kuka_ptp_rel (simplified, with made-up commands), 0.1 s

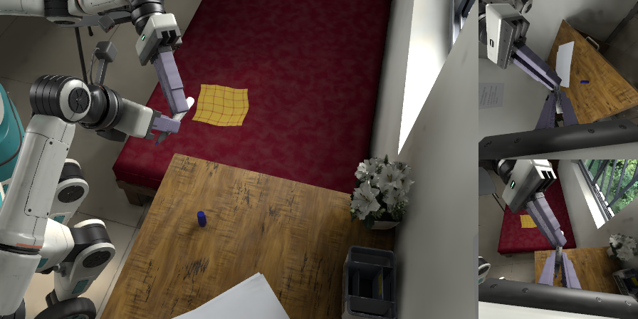R joints 73 92 -40 134 -82 78 12, 407 -313 253, 59 20 -78, 49 -86 15, 15. L joints 72 -11 -50 70 -95 68 -105, 442 -286 251, -12 -87 -48, -22 50 -84, 15. Torso joints 242. Camera 270 -845 908, 27 50 -82, 87 -49 -1

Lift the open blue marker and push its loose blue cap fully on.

R: PTP_REL {A1 -0.05, A2 0.27, A3 -0.08, A4 -0.19, A5 0.41, A6 -0.36, A7 -0.79}
R: GRIP(35.7)
L: GRIP(0.0)
